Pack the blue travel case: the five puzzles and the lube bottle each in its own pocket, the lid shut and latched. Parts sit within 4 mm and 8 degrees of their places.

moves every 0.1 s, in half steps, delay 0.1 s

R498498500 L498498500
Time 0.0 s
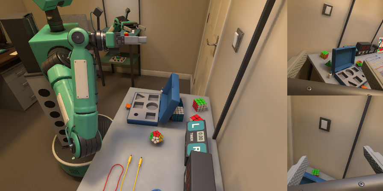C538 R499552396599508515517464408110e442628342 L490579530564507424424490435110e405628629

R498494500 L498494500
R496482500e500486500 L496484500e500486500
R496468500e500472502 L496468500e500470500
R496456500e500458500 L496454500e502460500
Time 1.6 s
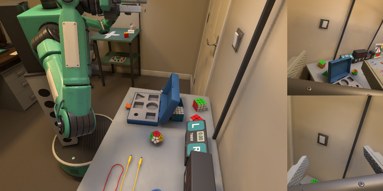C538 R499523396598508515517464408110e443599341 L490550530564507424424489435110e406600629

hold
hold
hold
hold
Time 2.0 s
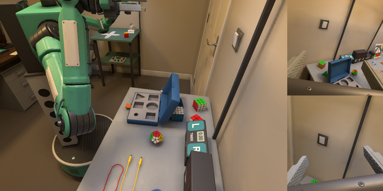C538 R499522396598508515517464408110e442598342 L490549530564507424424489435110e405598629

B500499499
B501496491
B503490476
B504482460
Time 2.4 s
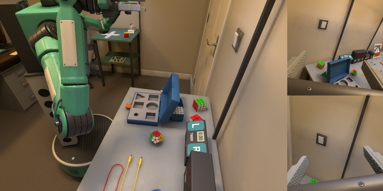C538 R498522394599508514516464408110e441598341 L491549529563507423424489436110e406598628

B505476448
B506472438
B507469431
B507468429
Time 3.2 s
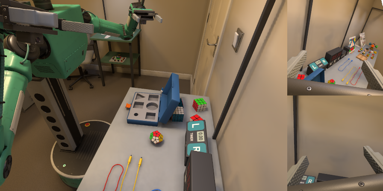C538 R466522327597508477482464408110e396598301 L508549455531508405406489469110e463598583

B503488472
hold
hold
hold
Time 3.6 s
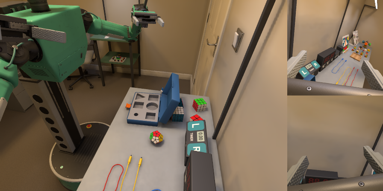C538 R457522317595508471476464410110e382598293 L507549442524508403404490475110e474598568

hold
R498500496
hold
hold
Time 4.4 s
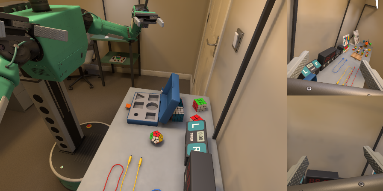C538 R457522318595508471476464410110e383598294 L509551443524509403404490475091e474598568

L554564492520502503500
L564576491522504502500
L568582491524504502500
L570584491524502502500
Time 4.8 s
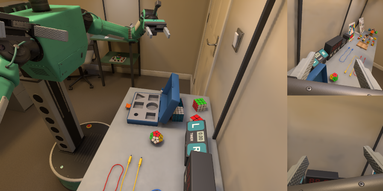C538 R457522317595508471476464410110e383598294 L521565441522523405403492476078e476599566

L570584491524500504500
L570582491526502504500
L570582493526502502500
L570584493526502502500
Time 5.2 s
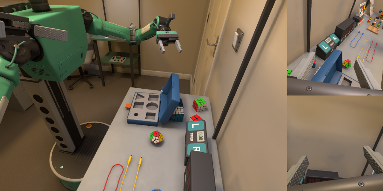C538 R457522318595508471475464410110e383598294 L536583438519541411403493476078e480600559

L570584493526500502500
L568582493524500502500
L568582493524500502500
L570582493526502502500
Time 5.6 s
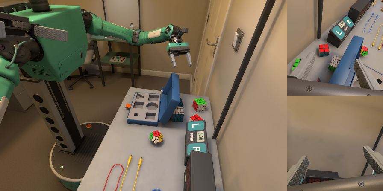C538 R457522317595508471475464410110e383598294 L552602436517557420403496477078e486600550

L570580493526502502500
L570580493524500502500
L568582493524500502500
L566584493524500502500
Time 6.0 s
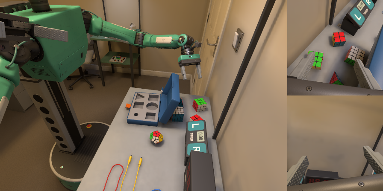C538 R457522317595508471475464410110e383598294 L567620435514571431403498477078e492598537

L562584494522500500500
L548580495518498501500
L532570494512498499500
L516552497
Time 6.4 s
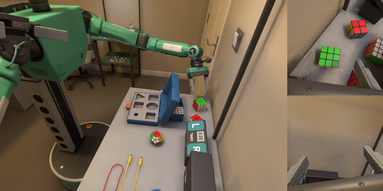C538 R457522317595508471475464410110e382598294 L579638433512581443403499478078e497596521

L504532500502500500500
L498514502
L498502500
hold
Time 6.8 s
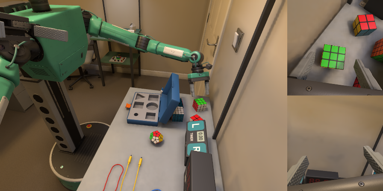C538 R457522317595508471476464410110e382598294 L580645432512582444403500478078e497598516

hold
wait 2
L496496504
L496494504
hold
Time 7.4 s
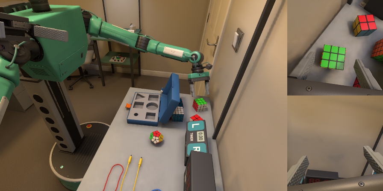C538 R457522317595508471476464410110e383598294 L580645432513582444403500478078e497598516

hold
hold
L500508498
L500518496500498498500
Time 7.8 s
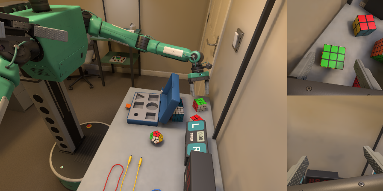C538 R457522317595508471476464410110e383598294 L580645432513582444403500478078e497597516

L501536492
L505546490
L503548488
L501540488500500500495
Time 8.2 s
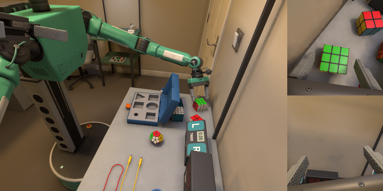C538 R457522317595508471476464410110e383598294 L581653430514582444403500477078e496600512

L500528494
L500514498500500500495
L500506502
hold
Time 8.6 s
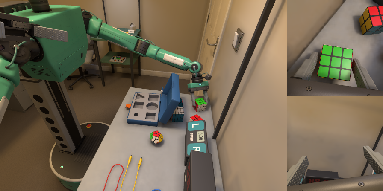C538 R457522317595508471476464410110e383598294 L582659428513582445403500477068e496601507

hold
L496496502500500498495
hold
L498498502500500500495
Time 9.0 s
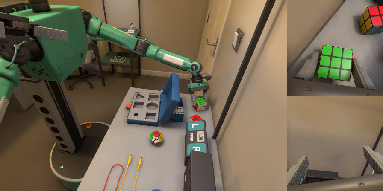C538 R457522317595508471476464410110e382598294 L582659428514582445403501477063e496601507

hold
L498496500500500500495
hold
L498498502500500500495
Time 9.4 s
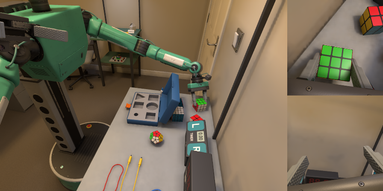C538 R457522317595508471476464410110e383598294 L582659428514582445403501477056e496601507

hold
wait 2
L494484502
L492468503
L486444501
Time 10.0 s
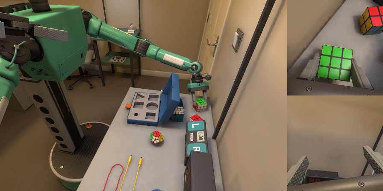C538 R457522317595508471476464410110e383598294 L581658428514582445403501477056e496601508

L480422501500498500500
L474404502
L470398502498498500500
L468398500498496500500
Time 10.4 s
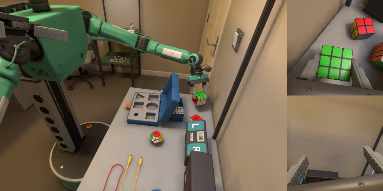C538 R457522317595508471476464410110e383598294 L578643428514582445403501476056e497597516

L464400499e506476526
L460400499500494500500
L454404499500492502500
L444408502500488500500
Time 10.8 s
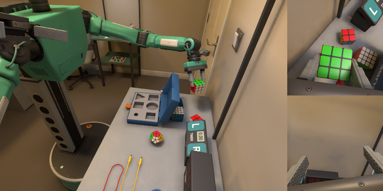C538 R457522317595508471476464410110e383598294 L571622427517582445404501472056e498591524

L434420501500484500500
L422440502500478500500
L410458501498472502500
L404478499498468502500
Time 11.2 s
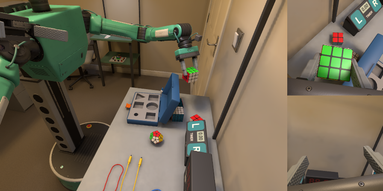C538 R457522317595508471476464410110e383598294 L557605427523582448408501461056e498586531

L402494499500466502500
L402504497500464500500
L403506493500464500500
L405510489500464502500
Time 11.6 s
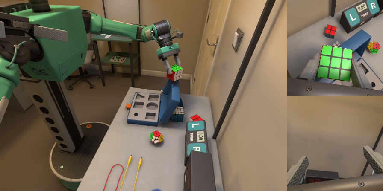C538 R457522317595508471476464410110e382598294 L536602426536582455421501439056e496588536

L409516487500464502500e503526458
L413520488500464502500
L419522492500464500500
L426524497500464500500e502518450
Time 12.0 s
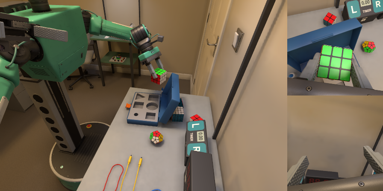C538 R457522317595508471475464410110e382598294 L517606423546582466440500420056e497593529

L432526503500462500500e509496457
L439530510500464502500e514476467
L445538516498464502500e514470475
L455558519498468500500e511474483
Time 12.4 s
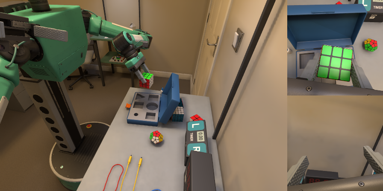C538 R457522317595508471475464410110e383598294 L504611423553582478461500408056e498592519

L461580521500472500500e511472485
L469594518500480502500e509472489
L479596514500488502500e509470487
L487588509e505482490
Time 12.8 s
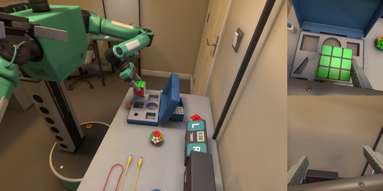C538 R457522317595508471476464410110e382598294 L494628427557582490484500401056e501587516

L490576507e498508494
L494552504e494520498
L496530504500500500500e494518498
L496512502e498508498
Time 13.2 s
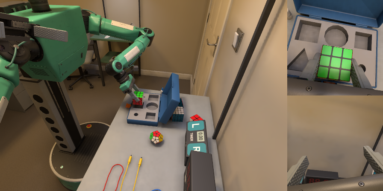C538 R457522317595508471476464410110e382598294 L492644428557582492486500401056e501587515

hold
hold
hold
hold
L500502502
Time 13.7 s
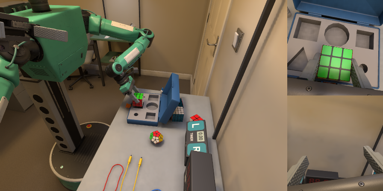C538 R457522317595508471476464410110e382598294 L492647428557582492486500401056e500588515

L500508502
L500510504
L500510504
L498510502
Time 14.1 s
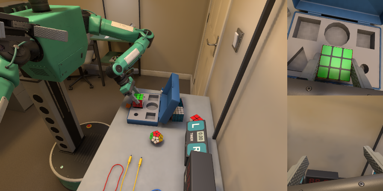C538 R457522317595508471476464410110e382598294 L492648428557582492486500401056e500588515

L498510502
L498510502
L498510502
L498508502
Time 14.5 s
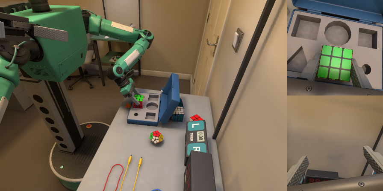C538 R457522317595508471476464410110e382598294 L492650428557582492486500401056e500590515

L498508502
L498510502
L498510502
L498510500
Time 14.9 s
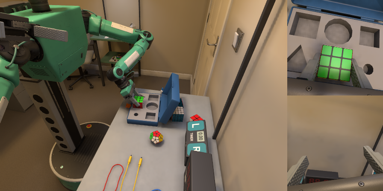C538 R457522317595508471476464410110e382598294 L492653428557582492486500401056e499591515

L498510500
L498508502
L498506502
hold
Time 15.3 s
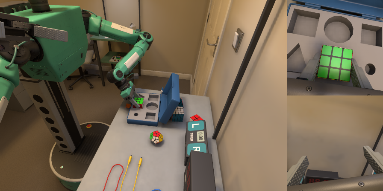C538 R457522317595508471476464410110e382598294 L492656428557582492486500401056e499593515

L498500502
hold
hold
L490498503
L480496505
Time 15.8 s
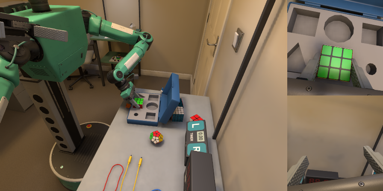C538 R457522317595508471476464410110e382598294 L492656428557582492486500401056e499593515

L466496506
L454498507e499504486
L452498507e504492478
L458498507e508482475
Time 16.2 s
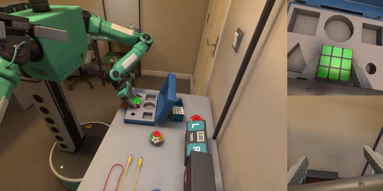C538 R457522317595508471476464410110e383598294 L486656429557582492486500401056e498594513

L470498506500500502500e508478477
L480498505500498502515e507482483
Le503490490
hold
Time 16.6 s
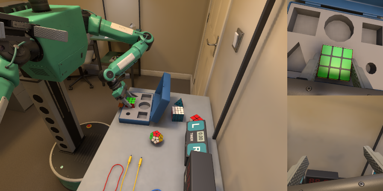C538 R457522317595508471476464410110e383598294 L480656430557582492486500401066e500591508

hold
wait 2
L498498502
L496496502
L494488502e506484496
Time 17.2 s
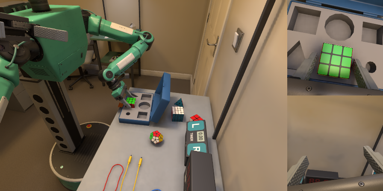C538 R457522317595508471476464410110e382598294 L479656430557582492487500401071e500590508

L492476503500502500500e511464487
L488454495500504500500e515450479
L487438483500508500500e512448473
L496450450500518502500e510456469
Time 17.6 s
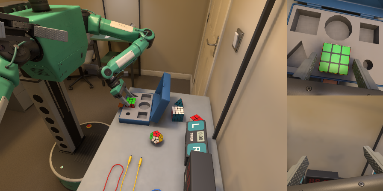C538 R457522317595508471476464410110e382598294 L478651429556582491485500401071e502584505

L510474421500528502515e503468460
L523488406500528502500e501478458
L531494405500524502500e499482458
L535494407500520502500e497486456
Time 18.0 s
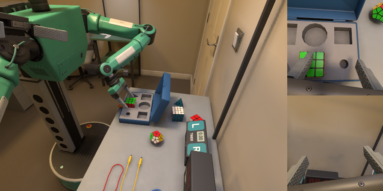C538 R457522317595508471475464410110e382598294 L480644414553583483469500405086e503576497

L537494409500516504500e495488454
L544494413500514504500e495488458
L548488414498512502500
L552482420498512502500
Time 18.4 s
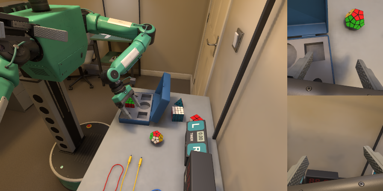C538 R457522317595508471475464410110e382598294 L488643394548585477457500410086e502573487

L557476426500512502500
L566474437500510500500
L570480447500508500500
L556510468e493506480
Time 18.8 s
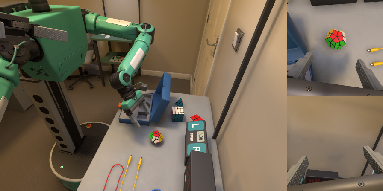C538 R457522317595508471475464410110e382597293 L501639378545585473450500414086e500571479

L535538485498502498500e493520486
L516540497
L504528502
L500512504
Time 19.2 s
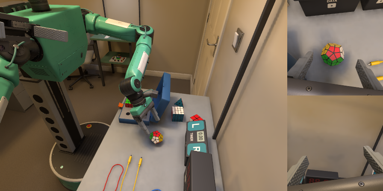C538 R457522317595508471475464410110e382598294 L510644373545585472448500415086e499573477

hold
hold
hold
L494506506500502500500
L493516509
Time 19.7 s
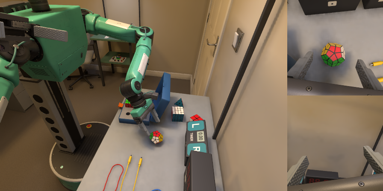C538 R457522317595508471476464410110e382598294 L510646373545585472448500415086e499574477

L500532504500502500500
L510544497500502500500
L516544493
L517534491500500500496
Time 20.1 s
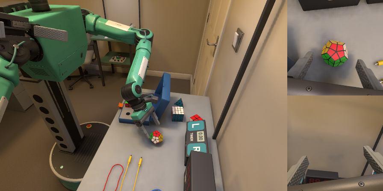C538 R457522317595508471476464410110e382598294 L510653373544585472446500416086e498578477

L514522493
L506514498
L502506500
hold
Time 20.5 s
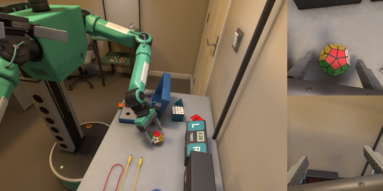C538 R457522317595508471476464410110e382598294 L513659371544585472446500416086e496582475

L498496502500500500496
hold
L498498502498500500496
hold
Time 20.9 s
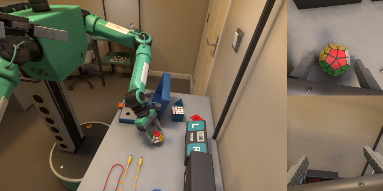C538 R457522317595508471476464410110e382598294 L513659371544585472446500416078e496582474

L498498502500500500496
hold
L500496502500500500496
L500498502
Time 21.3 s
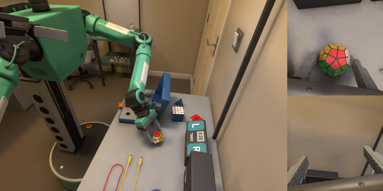C538 R457522317595508471476464410110e382598294 L513659371544585471446500416070e496582475

L498498502500500500496
hold
L498498502500500500496
hold
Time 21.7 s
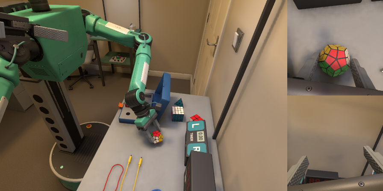C538 R457522317595508471476464410110e382598294 L513659371544585472446500416063e496582475

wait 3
L498486502
L496468502
L492442505e510460505
L486420507
L485402511
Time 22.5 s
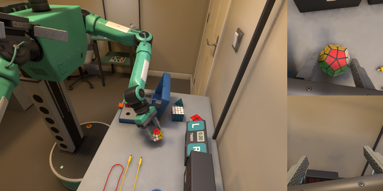C538 R457522317595508471476464410110e382598294 L513653371544585471446500416063e498578475

L483396515
L483396521500502498500
L480402532
L476422554502502498500e513452543
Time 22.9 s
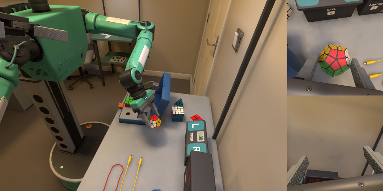C538 R457522317595508471476464410110e382597293 L510632374544585471446500416063e501566480

L475448576502504498500e515458565
L475478594502504500500
L477498604502506500500
L480504606502508500500
